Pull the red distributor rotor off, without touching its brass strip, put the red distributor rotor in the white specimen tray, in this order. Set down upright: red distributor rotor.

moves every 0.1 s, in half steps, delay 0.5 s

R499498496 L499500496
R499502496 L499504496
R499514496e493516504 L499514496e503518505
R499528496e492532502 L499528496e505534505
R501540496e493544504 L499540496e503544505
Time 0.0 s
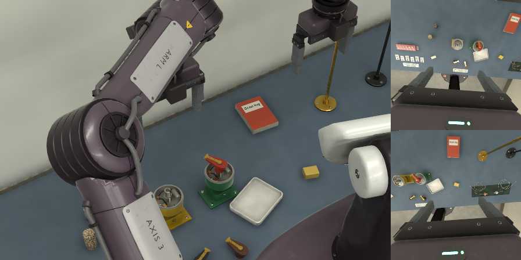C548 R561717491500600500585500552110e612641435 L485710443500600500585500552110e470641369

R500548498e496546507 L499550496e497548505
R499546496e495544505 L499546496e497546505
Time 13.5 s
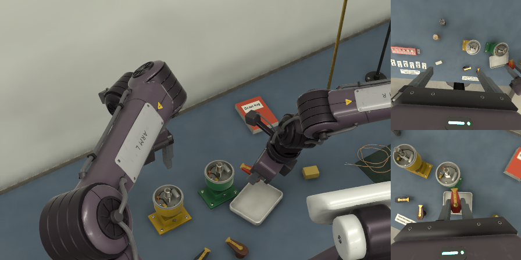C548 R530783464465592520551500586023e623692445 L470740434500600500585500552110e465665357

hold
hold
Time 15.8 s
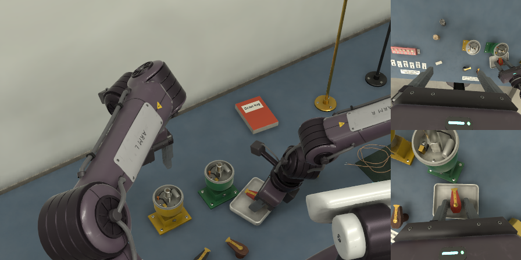C548 R532801463465591521552500586046e619697449 L470740434500600500585500552110e464665357

R510444491500500500540
R508432492500500500540
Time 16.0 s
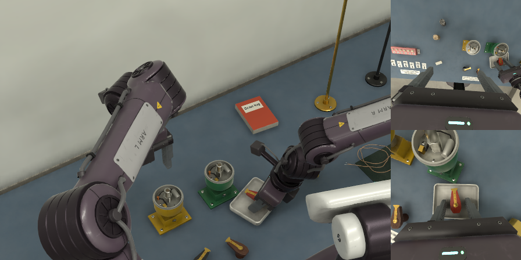C548 R532801463465591521551500586046e619697449 L470740434500600500585500552110e464665357

R505426495500500500540
R503434497500500500540
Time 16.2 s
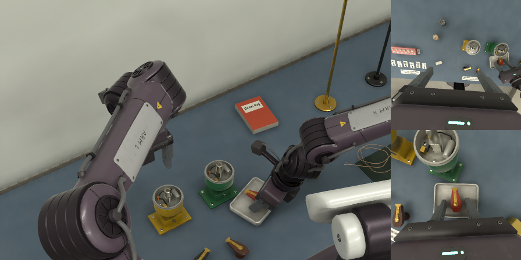C548 R532799463465591521551500586046e621696448 L470740434500600500585500552110e464665357

R501446496500500498539
R499460496
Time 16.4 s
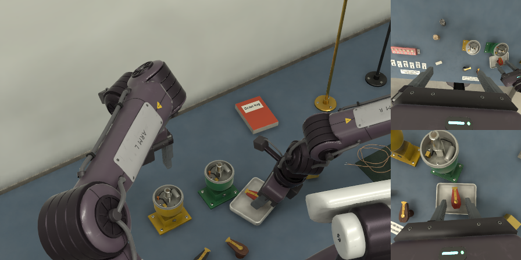C548 R534791462465591521551500586050e624694446 L470740434500600500585500552110e464665357

R500474498
R500488498
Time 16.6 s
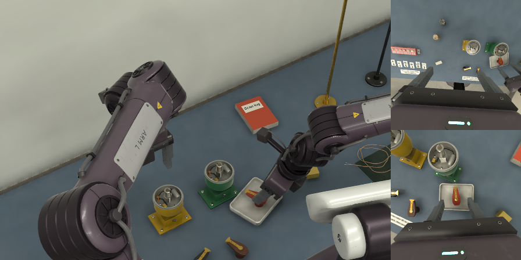C548 R534785462464591521552500586071e627691443 L470740434500600500585500552110e464665357

hold
R500498498
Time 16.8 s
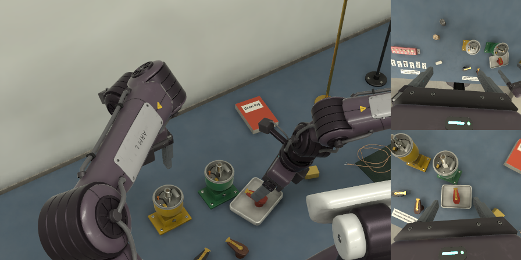C548 R534778461465591521551500586107e629689441 L470740434500600500585500552110e464665357

hold
hold
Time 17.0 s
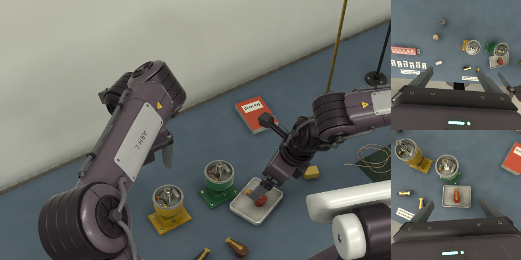C548 R534776461465591521552500586110e629688440 L470740434500600500585500552110e464665357

hold
hold
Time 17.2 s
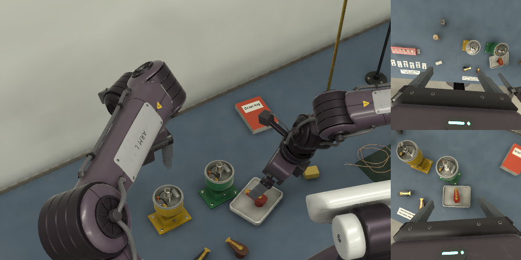C548 R534776461465591521552500586110e629688440 L470740434500600500585500552110e464665357

hold
hold
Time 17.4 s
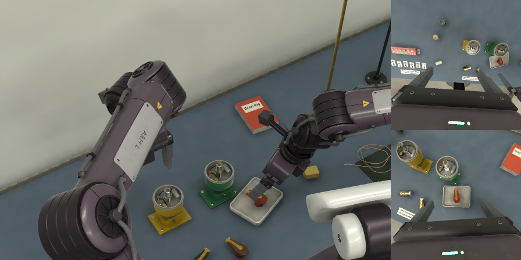C548 R534776462465591521552500586110e629688440 L470740434500600500585500552110e464665357

hold
hold
